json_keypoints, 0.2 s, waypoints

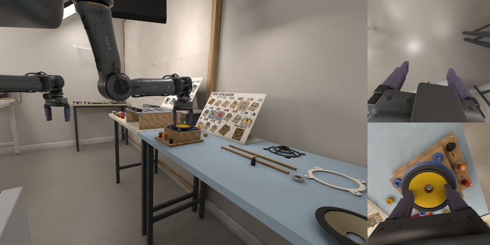R 366 -534 889, 0 0 -100, -26 97 0, 72. L 428 179 874, 0 0 -100, 0 -100 0, 94. Camera -510 -545 1055, 98 0 -18, 1 -100 4
{"right": {"points": [365.9, -533.9, 1009.4, 377.7, -578.9, 889.5, 354.0, -489.5, 889.2]}, "left": {"points": [428.0, 179.5, 994.2, 428.0, 122.5, 874.3, 428.0, 236.5, 874.2]}}

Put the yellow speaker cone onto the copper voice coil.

{"right": {"points": [365.8, -533.6, 1004.7, 378.1, -579.9, 884.9, 353.6, -488.3, 884.5]}, "left": {"points": [428.0, 179.4, 994.2, 428.0, 122.4, 874.2, 428.0, 236.4, 874.2]}}
